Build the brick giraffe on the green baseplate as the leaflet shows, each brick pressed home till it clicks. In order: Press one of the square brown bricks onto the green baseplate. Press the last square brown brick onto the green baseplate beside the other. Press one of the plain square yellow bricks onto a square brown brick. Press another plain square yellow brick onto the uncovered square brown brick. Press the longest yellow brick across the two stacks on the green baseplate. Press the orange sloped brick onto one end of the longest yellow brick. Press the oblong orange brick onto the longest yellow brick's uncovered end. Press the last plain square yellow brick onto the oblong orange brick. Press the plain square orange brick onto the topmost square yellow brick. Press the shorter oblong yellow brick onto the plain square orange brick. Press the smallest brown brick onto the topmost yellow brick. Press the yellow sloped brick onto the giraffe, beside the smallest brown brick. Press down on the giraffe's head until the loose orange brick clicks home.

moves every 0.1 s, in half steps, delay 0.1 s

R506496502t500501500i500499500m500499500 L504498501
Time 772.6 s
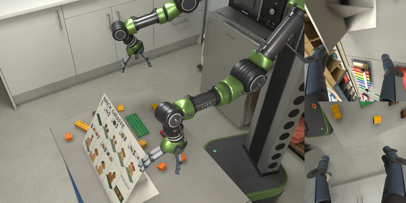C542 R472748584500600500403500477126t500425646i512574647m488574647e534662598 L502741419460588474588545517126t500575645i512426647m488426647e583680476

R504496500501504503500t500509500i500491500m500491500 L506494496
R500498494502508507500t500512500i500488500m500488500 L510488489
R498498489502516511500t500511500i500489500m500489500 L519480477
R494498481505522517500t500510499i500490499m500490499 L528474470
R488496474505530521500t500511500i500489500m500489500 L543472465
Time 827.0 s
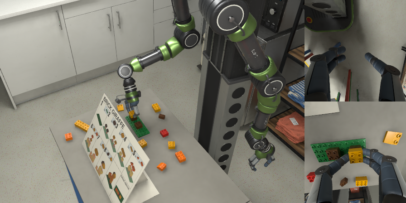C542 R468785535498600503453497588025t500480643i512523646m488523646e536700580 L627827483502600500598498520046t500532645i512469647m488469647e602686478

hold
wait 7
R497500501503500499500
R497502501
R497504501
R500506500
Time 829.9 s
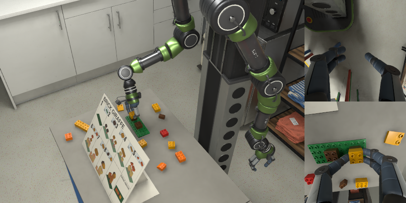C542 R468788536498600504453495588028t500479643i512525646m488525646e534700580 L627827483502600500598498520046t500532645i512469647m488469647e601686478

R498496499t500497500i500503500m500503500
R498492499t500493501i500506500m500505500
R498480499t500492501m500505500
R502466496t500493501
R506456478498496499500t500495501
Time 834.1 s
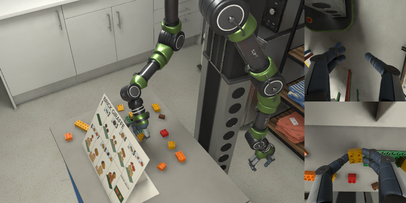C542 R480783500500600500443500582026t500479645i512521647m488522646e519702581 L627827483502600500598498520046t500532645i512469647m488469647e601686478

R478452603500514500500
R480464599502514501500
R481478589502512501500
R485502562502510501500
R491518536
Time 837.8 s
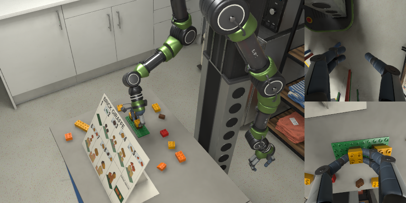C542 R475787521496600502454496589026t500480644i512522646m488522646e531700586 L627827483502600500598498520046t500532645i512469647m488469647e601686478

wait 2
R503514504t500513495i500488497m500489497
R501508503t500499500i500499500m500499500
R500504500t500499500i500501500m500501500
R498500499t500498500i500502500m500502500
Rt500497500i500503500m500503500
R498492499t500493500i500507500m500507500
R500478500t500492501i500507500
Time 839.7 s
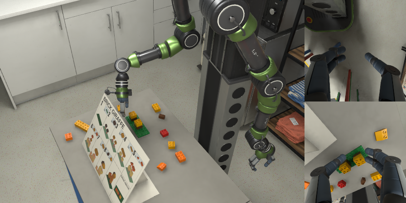C542 R449777532500600502512498599046t500468645i512531647m488531646e531701578 L627827483502600500598498520046t500532645i512469647m488469647e601686478

R370502483499542502500
R370504479497540501500
R372506475498538499500
R375510470497538501500
R380512468499536502500
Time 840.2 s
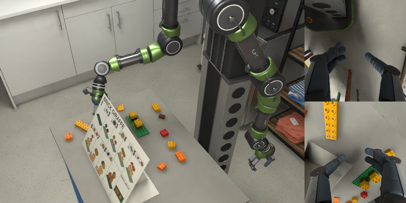C542 R421779527501600500540500592046t500468645i512531647m488531646e510703570 L627827483502600500598498520046t500532645i512469647m488469647e601686478

R393514468499532502500
R408514470499528502500
R434516476499520502500
R457516483499514502500
R479512492
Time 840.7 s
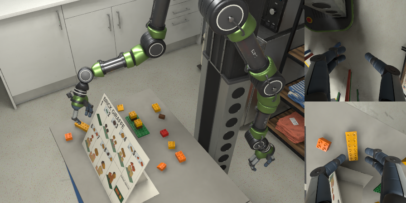C542 R406782522500600500554500584046t500468645i512531647m488531646e493701564 L627827483502600500598498520046t500532645i512469647m488469647e601686478

hold
hold
hold
hold
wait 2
R500512500t500501500i500498500m500499500
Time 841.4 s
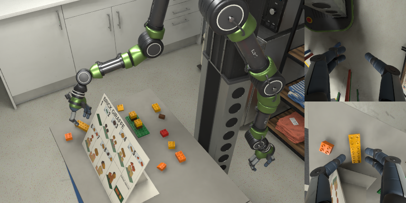C542 R405783522500600500555500583046t500468645i512531647m488531646e492701564 L627827483502600500598498520046t500532645i512469647m488469647e601686478

R500526500t500508499i500493499m500494499
R502540501t500502500i500498500m500498500
R502546501t500510498i500492499m500492499
R502542501t500498501i500501501m500501501
R502534501t500502501i500497501m500498501
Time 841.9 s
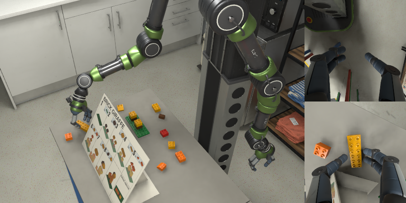C542 R405790522500600500555500583033t500475644i512525646m488525646e489700563 L627827483502600500598498520046t500532645i512469647m488469647e601686478

R502520501t500502502i500496501m500497501
R502512501t500504500i500495500
Rt500505500i500494500m500495500
R500502500t500501500i500499500m500495500
Rt500504499i500496499m500497499
R500498500t500515495i500488496m500489497
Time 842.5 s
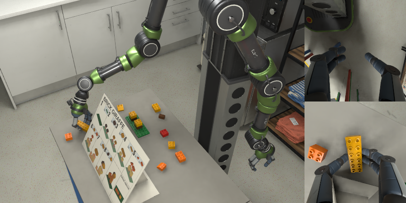C542 R405793522500600500555500583029t500476646i512522647m488522647e488700562 L627827483502600500598498520046t500532645i512469647m488469647e601686478

R500490500t500524489i500481492m500482493
R502482505501498498500t500525489i500480492m500481493
R506482523500484500500i500479493
R514486545500466500500i500479492m500480492
R521490566500446500500i500478492
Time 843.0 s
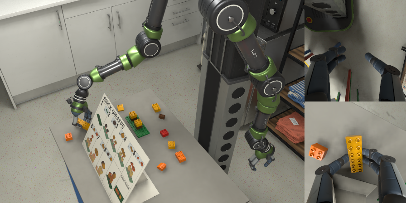C542 R406790525500600500548500587026t500479644i512522647m488522647e490701564 L627827483502600500598498520046t500532645i512469647m488469647e601686478

R526490578500430500500
R532490580500420500500
R535490578500414500500
R537490569500412500500
R538490563501412498500
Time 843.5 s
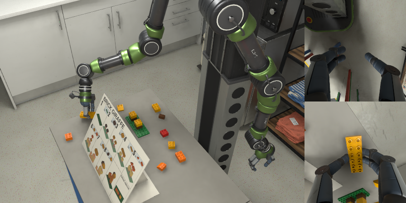C542 R413788541499600500494500600026t500479644i512522647m488522646e491701568 L627827483502600500598498520046t500532645i512469647m488469647e601686478

R539488557501412498500
R540488551501412498500
R542490545501410498500
R542490541502410501500
R543490535503412504500
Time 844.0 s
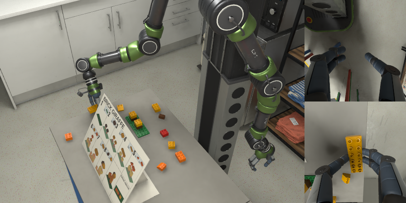C542 R421786552499600499434500575026t500479644i512522647m488522646e491701569 L627827483502600500598498520046t500532645i512469647m488469647e601686478

R545490531504414511500
R545490527506416519500
R547490523507418526500
R545490518507416526500
R542490514508416520500
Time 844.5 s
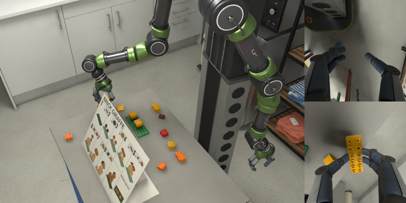C542 R430784558486599499404486523026t500479644i512522647m488522646e504703570 L627827483502600500598498520046t500532645i512469647m488469647e601686478

R539492510509414513500
R538492510512414508500
R539492508513412502500
R538492503513412497500
R538492501513412491500
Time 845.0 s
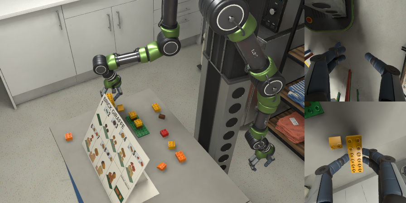C542 R439782559482598496410481460026t500479644i512522647m488522646e515703571 L627827483502600500598498520046t500532645i512469647m488469647e601686478

R538492499513414486500
R538490496515416483500
R539490493514416480500
R540490491513416482500
R539492488510414485500
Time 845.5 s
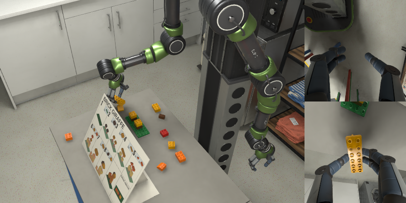C542 R447780558496600498451496413026t500479644i512522647m488522646e519703573 L627827483502600500598498520046t500532645i512469647m488469647e601686478

R540492486506414492500
R539490484502412496500
R540490482501412498500
R538490481500412500500
R537492478500412500500
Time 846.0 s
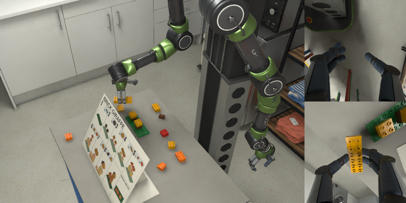C542 R457778555500600500520500402026t500479644i512522647m488522646e529701581 L627827483502600500598498520046t500532645i512469647m488469647e601686478

R535492475500412500500
R534492472500412500500
R533490469500412500500
R532492467498412499500
R528492465498412499500
